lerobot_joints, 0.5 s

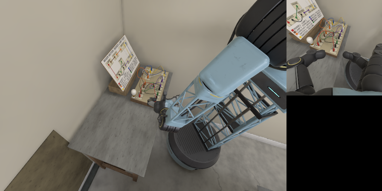R joints -22 67 -11 109 -51 54 -101, 544 -112 1053, -22 -83 -51, -97 26 0, 49, tips 0 -37 158, 30 123 158, 0 35 160, -30 125 157. Torso joints 850. Base. Camera 820 333 1732, -20 -58 -79, -96 26 6
{"j1.pos": -21.5, "j2.pos": 67.1, "j3.pos": -10.6, "j4.pos": 108.8, "j5.pos": -51.3, "j6.pos": 53.7, "j7.pos": -100.8, "grip.pos": 32, "thumb_x.pos": 0.0, "thumb_y.pos": -36.9, "thumb_z.pos": 157.9, "index_x.pos": 30.3, "index_y.pos": 123.3, "index_z.pos": 158.4, "middle_x.pos": 0.0, "middle_y.pos": 35.1, "middle_z.pos": 159.8, "ring_x.pos": -30.3, "ring_y.pos": 125.0, "ring_z.pos": 156.8, "t1.pos": 849.5, "forward.pos": 0.0, "left.pos": 0.0, "turn_left.pos": 0.0}

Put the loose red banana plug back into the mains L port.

{"done": true}
